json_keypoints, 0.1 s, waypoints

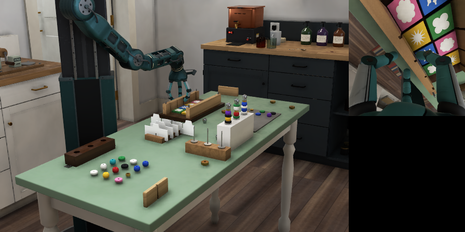R -295 432 57, 4 5 -100, 98 -22 3, 48, tips 0 -32 152, 28 16 152, -28 16 152. Base. Camera 1830 151 644, -95 11 -30, 12 99 -2
{"arm": {"points": [-299.9, 425.2, 176.9, -327.7, 439.0, 56.1, -261.6, 424.4, 58.2], "thumb": [0.0, -31.8, 152.3], "index": [28.0, 16.2, 152.3], "middle": [-28.0, 16.1, 152.2]}, "base": [0.0, 0.0, 0.000]}

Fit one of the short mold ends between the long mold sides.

{"arm": {"points": [-298.9, 425.0, 184.9, -327.9, 439.2, 64.4, -261.5, 424.5, 65.9], "thumb": [0.0, -32.5, 151.8], "index": [28.5, 16.4, 152.3], "middle": [-27.8, 15.6, 152.1]}, "base": [-0.2, 0.0, -0.001]}
